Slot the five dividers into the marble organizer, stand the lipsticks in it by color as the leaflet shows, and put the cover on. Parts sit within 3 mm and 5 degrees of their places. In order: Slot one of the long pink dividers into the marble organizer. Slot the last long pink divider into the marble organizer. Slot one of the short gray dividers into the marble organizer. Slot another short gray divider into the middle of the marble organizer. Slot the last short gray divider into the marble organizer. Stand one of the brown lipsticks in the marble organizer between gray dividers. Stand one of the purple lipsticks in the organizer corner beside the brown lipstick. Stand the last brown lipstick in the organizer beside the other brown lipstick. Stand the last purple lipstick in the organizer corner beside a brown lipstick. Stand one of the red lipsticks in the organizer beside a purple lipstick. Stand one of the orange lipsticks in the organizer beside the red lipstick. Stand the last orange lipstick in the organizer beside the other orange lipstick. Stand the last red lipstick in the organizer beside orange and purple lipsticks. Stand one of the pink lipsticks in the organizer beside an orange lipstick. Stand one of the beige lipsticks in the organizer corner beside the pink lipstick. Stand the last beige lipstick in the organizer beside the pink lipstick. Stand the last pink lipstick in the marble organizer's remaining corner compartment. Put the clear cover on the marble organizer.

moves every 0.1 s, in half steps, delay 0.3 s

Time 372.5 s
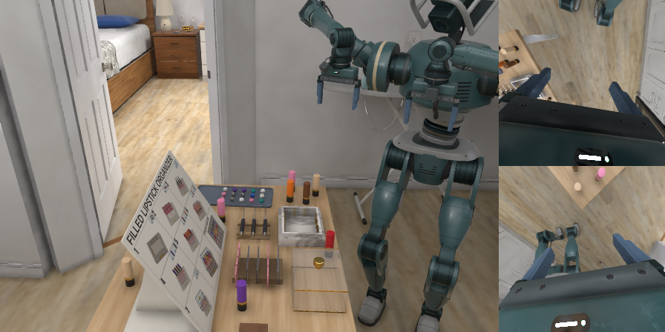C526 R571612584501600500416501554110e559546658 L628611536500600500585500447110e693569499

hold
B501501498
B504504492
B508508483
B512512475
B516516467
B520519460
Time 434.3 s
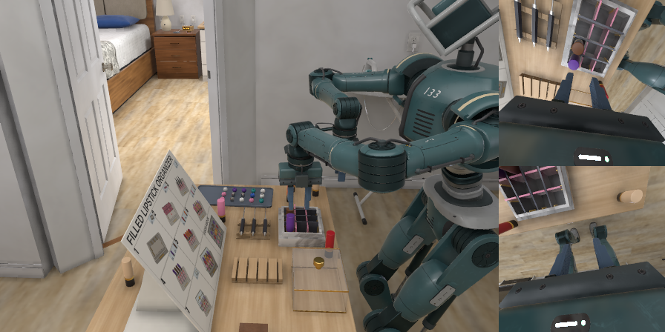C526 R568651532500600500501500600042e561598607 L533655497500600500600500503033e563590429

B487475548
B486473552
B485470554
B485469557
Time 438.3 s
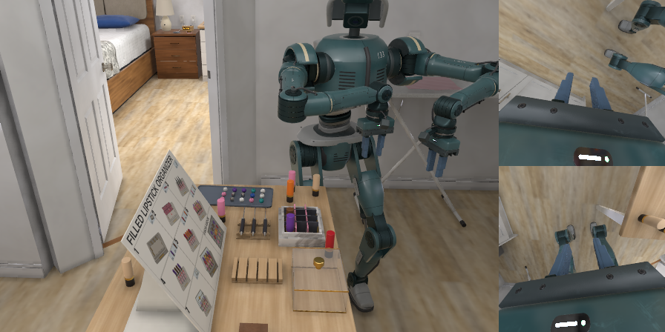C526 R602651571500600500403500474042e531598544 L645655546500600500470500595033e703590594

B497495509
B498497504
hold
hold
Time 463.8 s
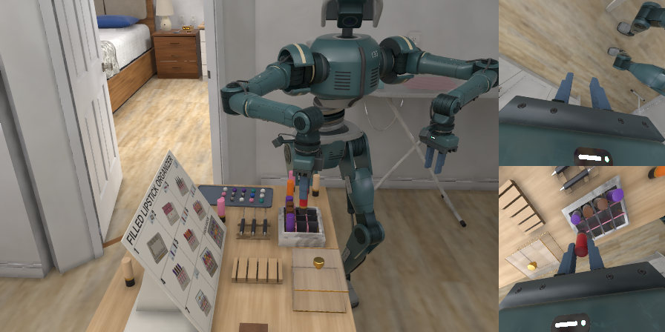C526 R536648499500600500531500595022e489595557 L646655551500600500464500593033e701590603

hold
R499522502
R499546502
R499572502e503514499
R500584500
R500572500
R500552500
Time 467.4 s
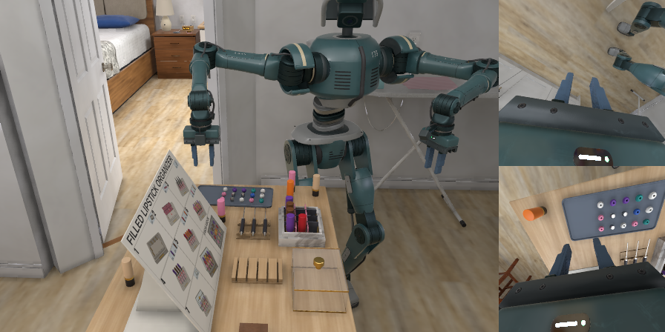C526 R458653562500600500600500493042e460578633 L646655551500600500464500593033e700590602

R442530545500518500500e505510519
R470532525e500510504
R488522508e498508499
hold
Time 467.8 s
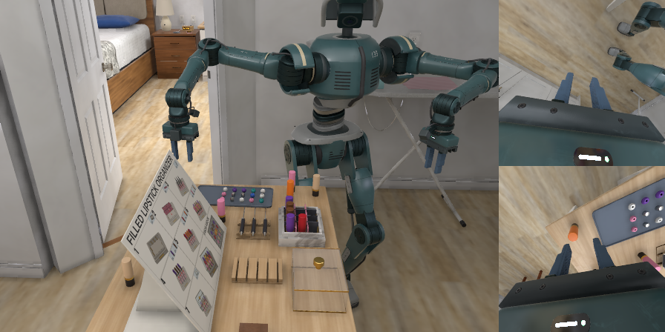C526 R440656577500600500595499470042e463577644 L646655551500600500464500593033e701590603

hold
hold
hold
R500512500
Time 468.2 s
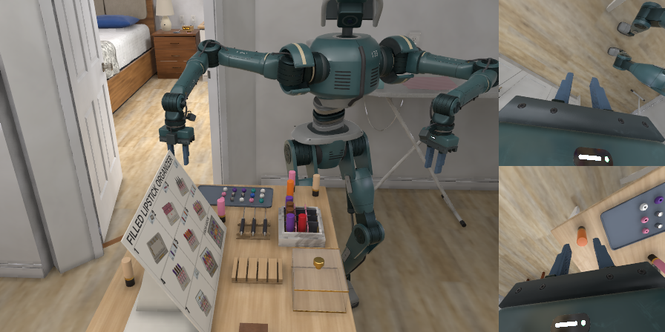C526 R437660579500600500595500469042e463579645 L646655551500600500464500593033e701590603

R500524500
R498536499
R498542499502500501489
R500538500
R500526500
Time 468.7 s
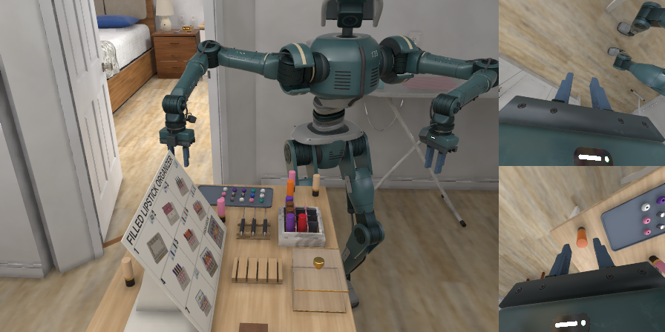C526 R437663579500600500595500469042e463580644 L646655551500600500464500593033e700590602

R500512500
hold
hold
R500500500500500500482
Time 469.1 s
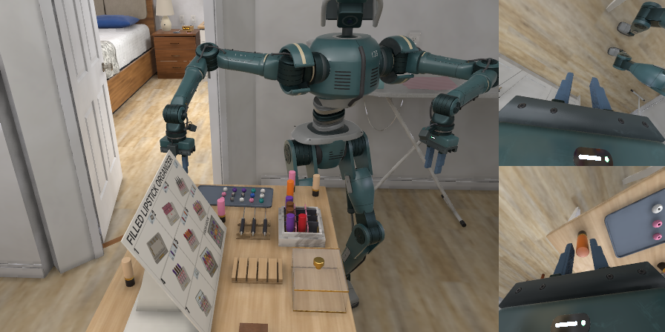C526 R437670579500600501595500469031e462581641 L646655551500600500464500593033e700590602

hold
hold
hold
hold
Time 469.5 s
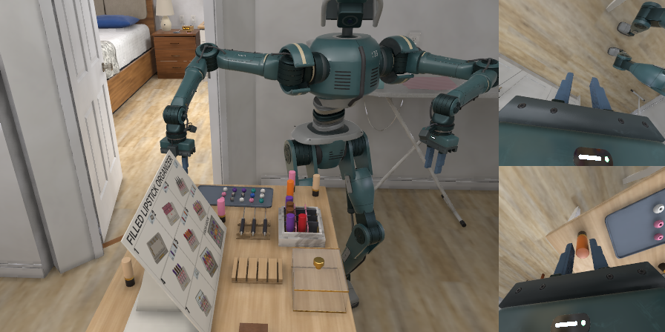C526 R437671579500600501595500469026e462581641 L646655551500600500464500593033e700590602

hold
R500480500e504502512
R503454499
R509422495
R521400487500502500500
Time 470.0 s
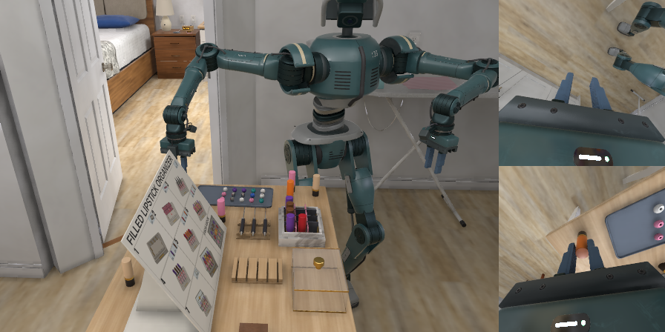C526 R437670579500600501595500469022e462581641 L646655551500600500464500593033e700590602

R543404470500506500500e507472505
R567422454500510500500e499484487
R585452442501512498500e491492468
R595478433501514498500e486498451
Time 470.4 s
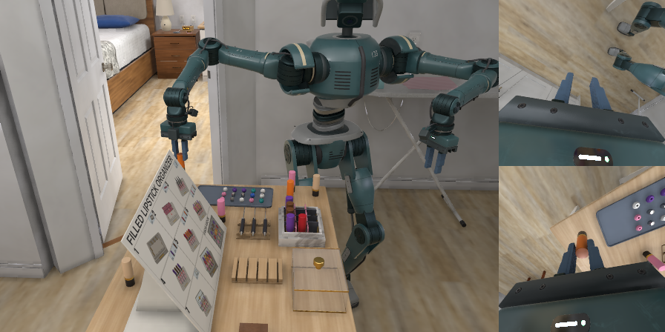C526 R440652576499600500595501468022e463577645 L646655551500600500464500593033e700590602

R598492430500514500500e484506435
R600498431500516500500e484510429
R600500431500518500500e486516419
R601500429500518500500
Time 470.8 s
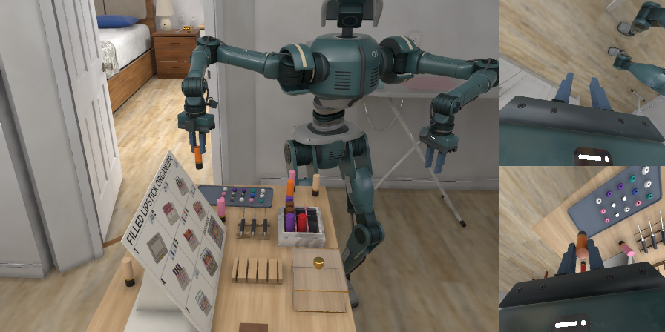C526 R459644563500600500591500459022e462575639 L646655551500600500464500593033e700590602

R600500431500518500500
R600500431498518499500
R598500430498518499500
R598500430500518500500
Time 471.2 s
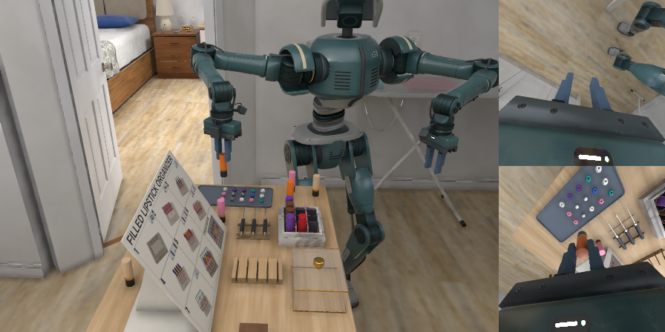C526 R481643547499600501585501447022e459578621 L646655551500600500464500593033e700590602

R601500429500518500500
R599500428500516500500
R598498430498514499500
R598500430498514499500e560532401
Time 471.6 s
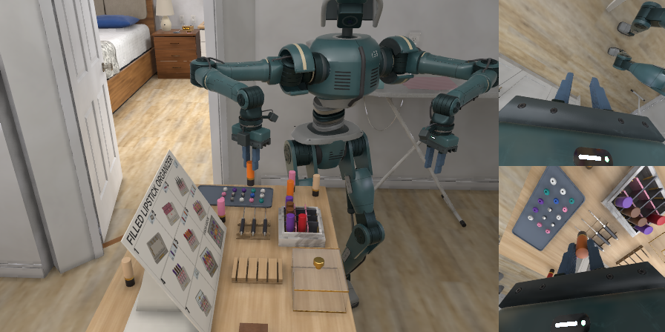C526 R503644532499600501577501437022e461585598 L646655551500600500464500593033e700590602

R598504430498512499500
R591508436500510500500
R567518454500506500500
R537522474
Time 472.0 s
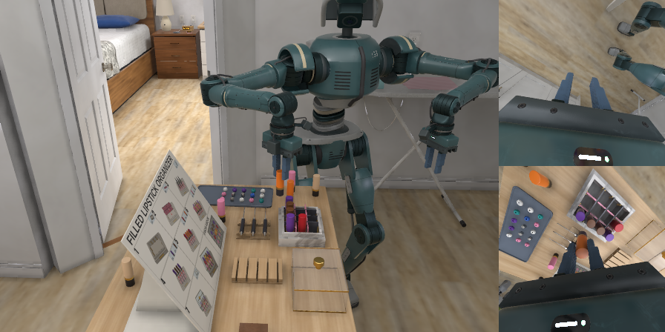C526 R524644517500600501570501428022e472595575 L646655551500600500464500593033e700590602

R515516489
hold
hold
hold
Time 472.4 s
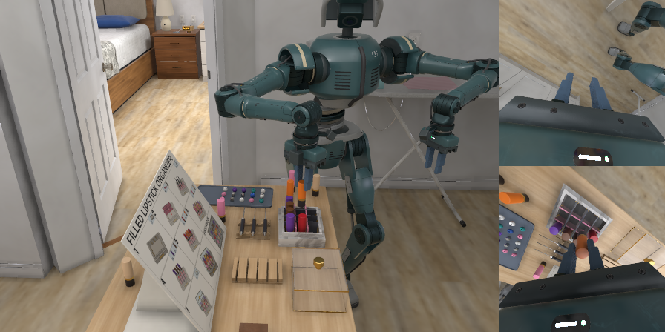C526 R537648508499600501567501426022e484599562 L646655551500600500464500593033e700590602

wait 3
R500522500500502500500
R498548499
R498572499
R500582500
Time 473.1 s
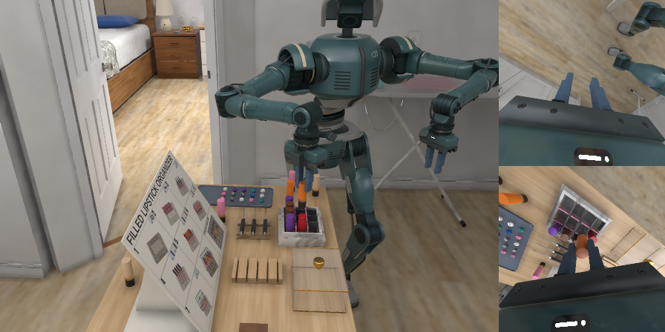C526 R537648508499600501567501426022e485599561 L646655551500600500464500593033e700590602

R502572501
R500552500
R500528500
R500510500500500500511
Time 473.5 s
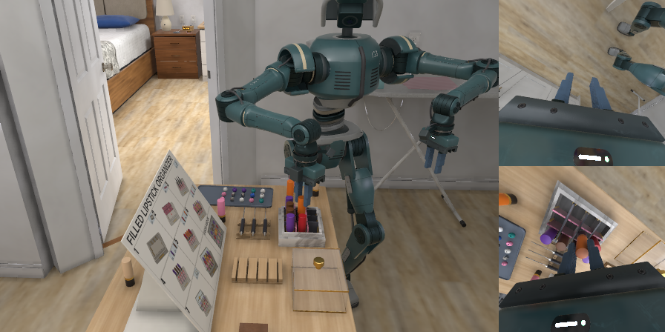C526 R537662508499600501567501425022e485604562 L646655551500600500464500593033e701590603

R500502500
R500500500
hold
hold
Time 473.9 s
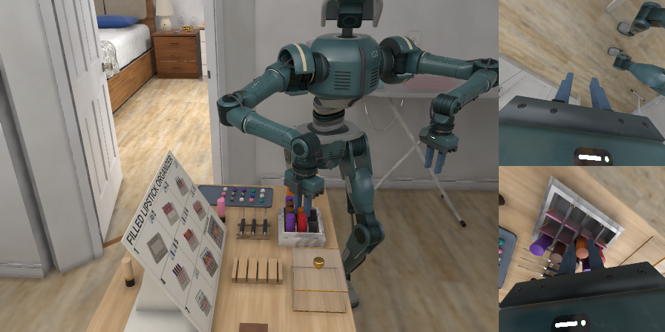C526 R537669508499600501567501425023e485606562 L646655551500600500464500593033e701590603

hold
R500482500
R499462502
R491438511
R481424525
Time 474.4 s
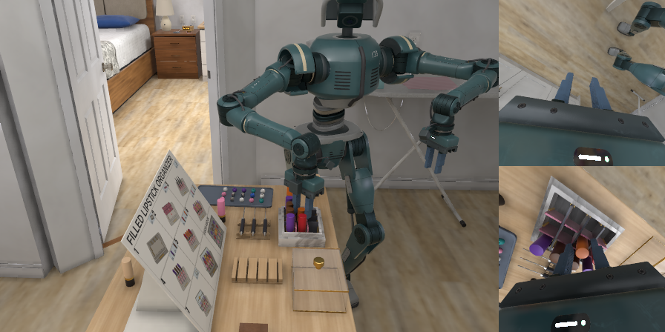C526 R537669508499600501567501425033e485606562 L646655551500600500464500593033e701590603

R462434549
R445458570
R436480582500500500500
R434494585
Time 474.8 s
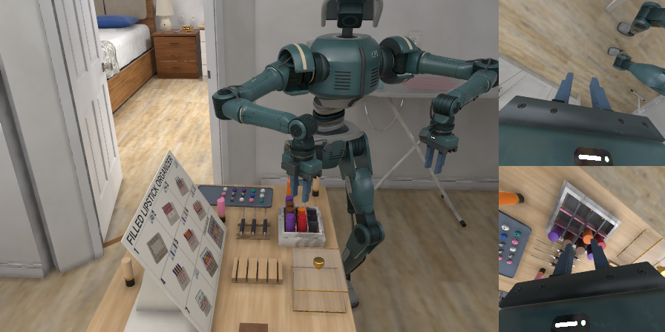C526 R534655512500600500567500425033e482602564 L646655551500600500464500593033e701590602

R434504585
R440510577
R458518554
R477522529
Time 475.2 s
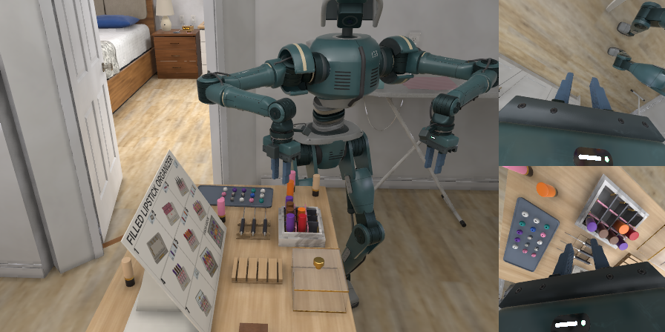C526 R520651530500600500566500425033e468594581 L646655551500600500464500593033e701590603

R490516513
hold
hold
hold
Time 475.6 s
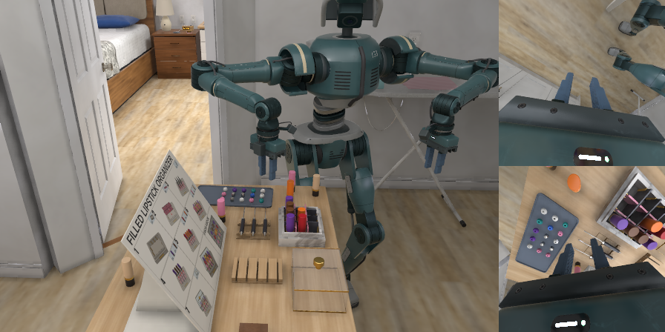C526 R512655540500600500566500425033e462587594 L646655551500600500464500593033e701590603

hold
B496496500
B490489499
B483481498
B478475498
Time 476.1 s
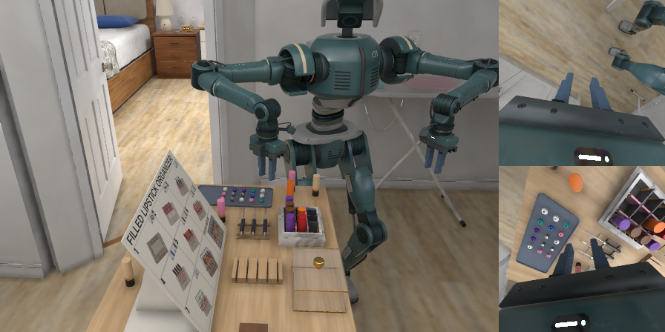C526 R512655540500600500566500425033e462587595 L646655551500600500464500593033e701590603

B474471498
B472469497
B471468497
B472469497
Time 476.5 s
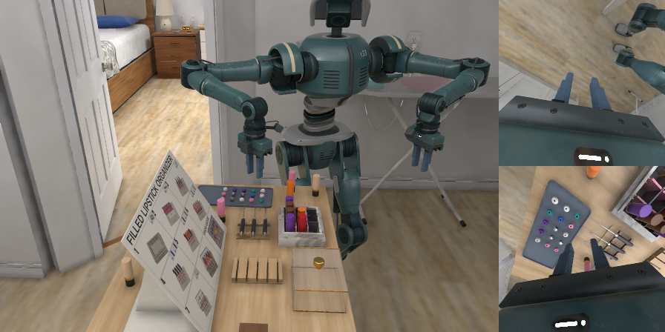C526 R501655545500600500566500425033e453587599 L635655556500600500465500594033e691590606

B475473498
B480478498
B487485499
B493493499
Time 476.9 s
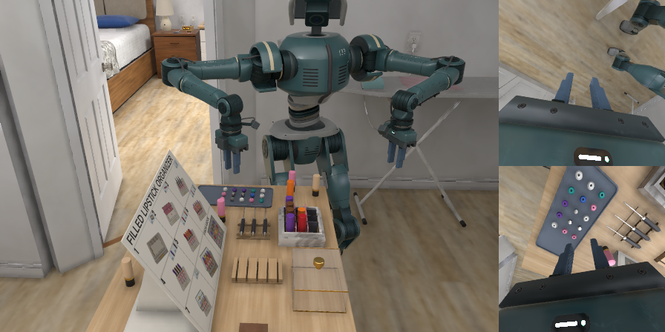C526 R483655553500600500565500424033e435587608 L617655563500600500466500594033e674590612

R503500499500500500500 B498497500
B501496500
B502490500
B502485499
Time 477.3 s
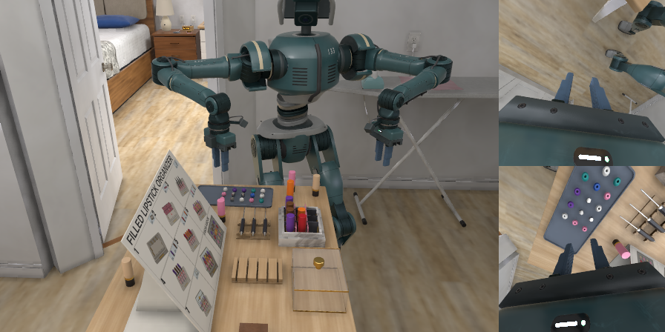C526 R475655557500600500565500424033e426587612 L610655566500600500466500594033e665590616

B501480499
B501476499
B502472499
B503469499
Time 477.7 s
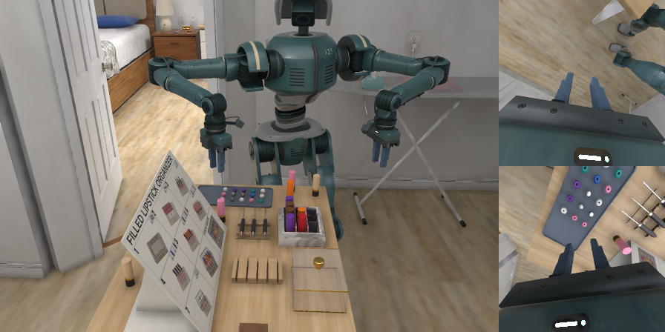C526 R471655554500600500565500424033e423587611 L606655563500600500466500594033e662590614

B503466499
B503465499
B503464499
B503463499
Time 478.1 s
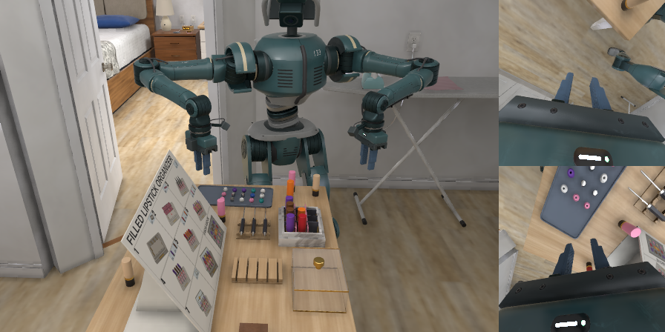C526 R459655550500600500565500424033e412587607 L594655558500600500466500594033e651590609

B503463499
B503464499
B503466499
B503469499
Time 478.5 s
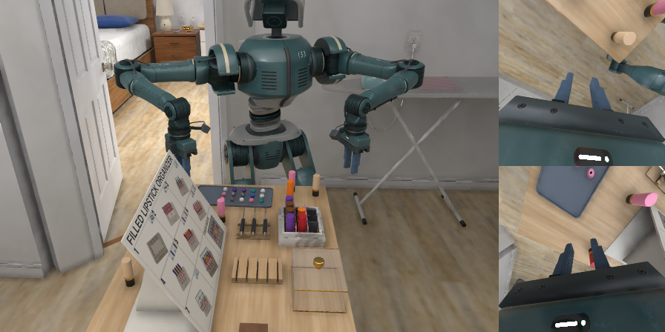C526 R444655544500600500565500424033e397587601 L578655552500600500466500594033e636590603

B503472500
B502475500
B502478499
R500500500 B501482499
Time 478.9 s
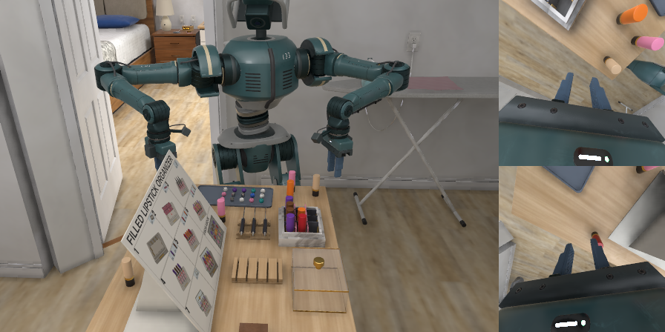C526 R430655539500600500564500423033e383587596 L565655546500600500467500594033e622590597

B501487500
B501493500
hold
hold
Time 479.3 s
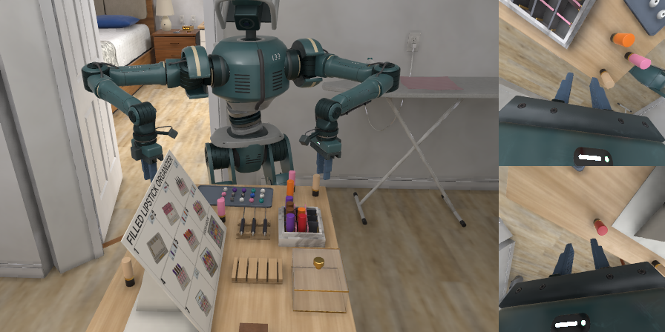C526 R422655535500600500564500423033e374587592 L556655543500600500467500594033e613590593

hold
hold
R501500498500498500509 L497500501500498500509
R507500494497484501500 L486500507500494500500
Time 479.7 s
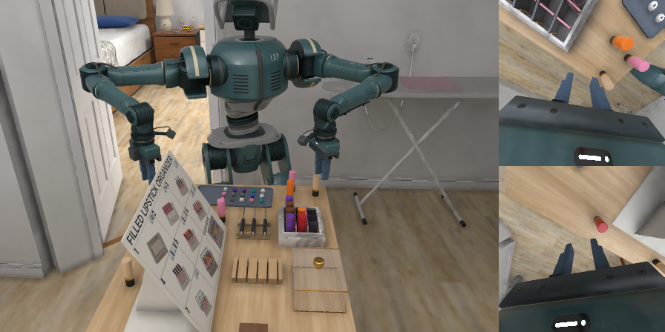C526 R421655535500600500564500423033e372587591 L555655542500600500467500594033e611590592

R511502489494466500500 L470500516500484500500
R513504488491450501500 L448500526500466500500
R514504486488440502500 L432500533500450500500
R515502485488436504500 L426504537500442500500
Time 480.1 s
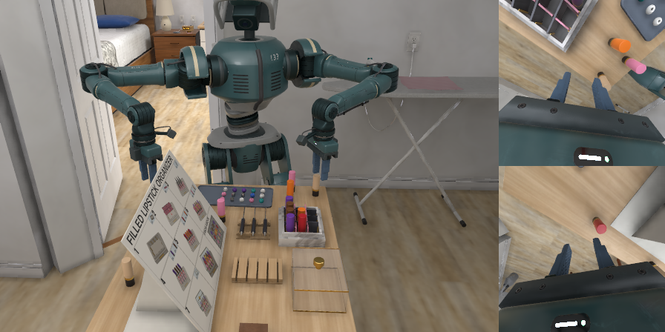C526 R422655534500600499571499429042e372587591 L553655544500600500463500593042e611590592

R515502485488434504500 L429510536500446500500
R517506485489434506500 L447516528500464500500
R517510485488440508500 L469520518500484500500
R514516486491456505500 L486514507
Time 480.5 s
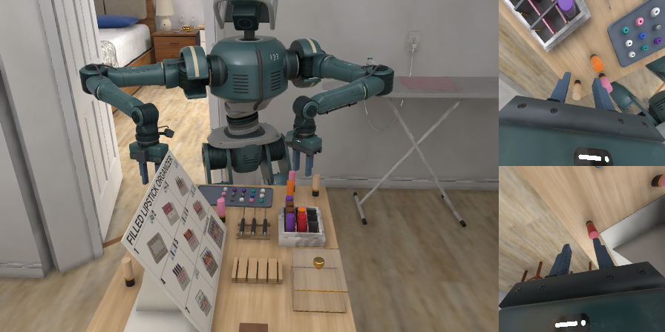C526 R425656531501600490594496467042e373588590 L539656551500600500432500574042e606591587

R511520489495476502500
R507516494 L500500500500500500500
R503506499
R499500502500500500500
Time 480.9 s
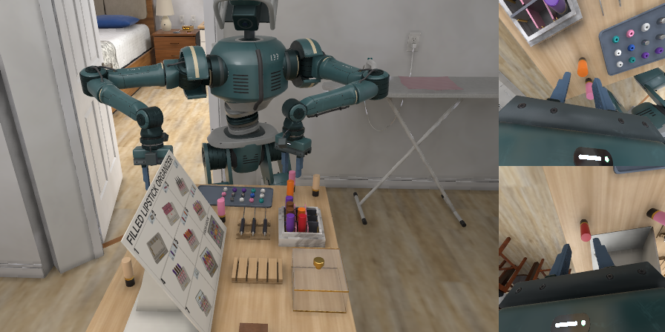C526 R428659528501599484600499506042e373589588 L533659554500600500424500565042e601593584

hold
hold
hold
L498512499
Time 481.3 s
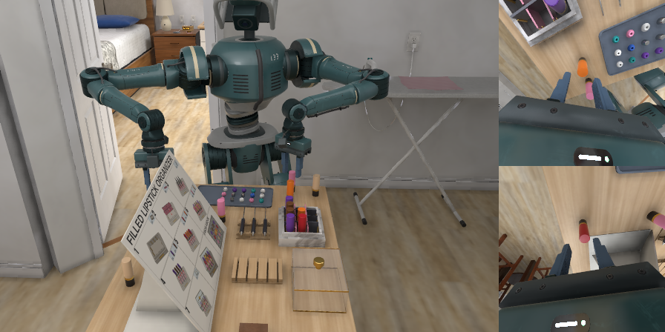C526 R429660528502599483600500508042e374590587 L533659554500600500424500565042e601593584

L498526499
L498538499
L500544500500500500489
L500538500
L500526500
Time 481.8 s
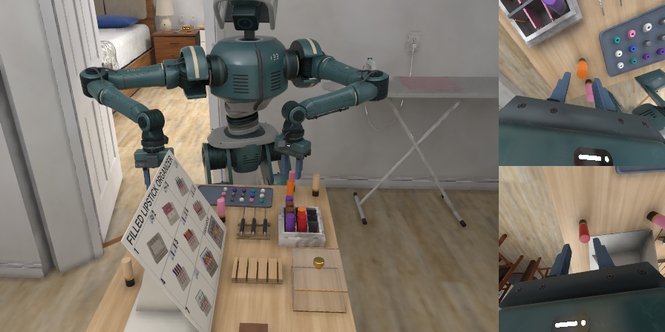C526 R429660528502599483600500508042e374590587 L533661554500600500424500565042e601595584

L500512500
hold
hold
L500500500500500500482
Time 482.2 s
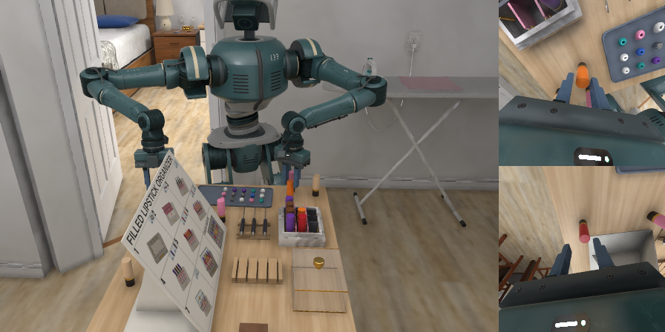C526 R429660528502599483600500508042e374590587 L533669554500600500424500565031e600599584

hold
hold
hold
hold
hold
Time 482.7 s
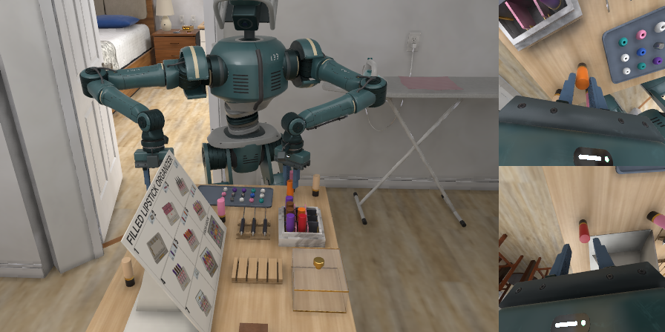C526 R429660528502599483600500508042e374590587 L533670554500600500424500565023e600599584

L500480500
L500456500
L501426492
L502404479500502500500
L505404457500506500500
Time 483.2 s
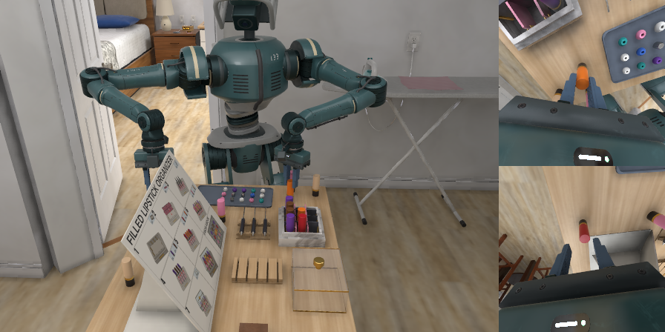C526 R429660528502599483600500508042e374590587 L533668554500600500424500565022e600598584

L509418430500508500500
L511448405500510500500e467466480
L513476391500512500500e455484473
L514496387500512500500
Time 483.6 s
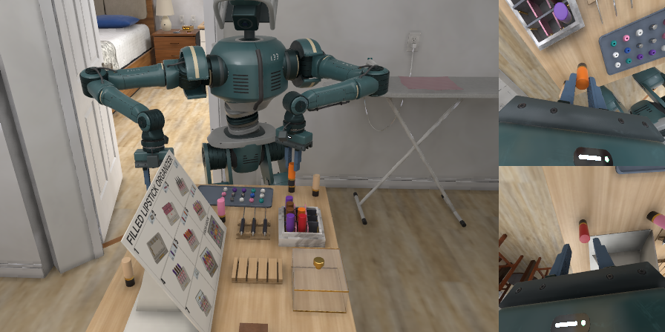C526 R429660528502599483600500508042e374590587 L533650549500600500425500567022e600589583

L514508393498510499500
L510520424498506499500
L507526457
L503520482
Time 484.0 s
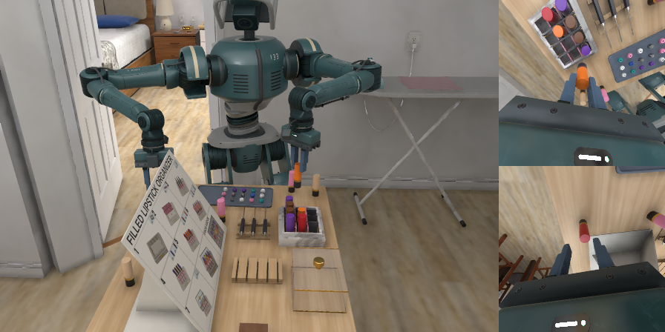C526 R429660528502599483600500508042e374589587 L536642527500600501431499573022e591586578

hold
hold
hold
hold
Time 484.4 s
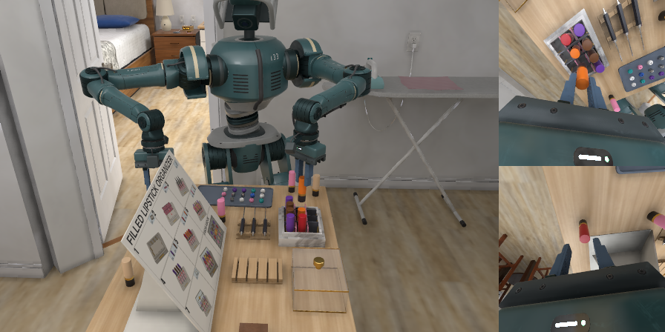C526 R429660528502599483600500508042e374589587 L537646516500600501433499574022e584588575

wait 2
R505512498 L500522500
R510524498 L497548501498502499500
R508538497 L497572501
R505544498500500500489 L500582500
R502538501 L500574500
